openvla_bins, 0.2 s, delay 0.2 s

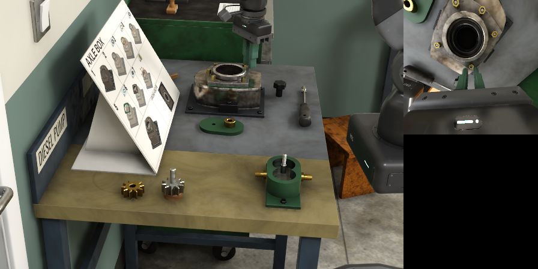R 130 -196 1728, -2 87 48, -55 -42 72, 13. Base. Camera 1608, 2 -88 -48

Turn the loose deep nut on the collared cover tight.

124 131 122 128 128 128 30 128 128 128
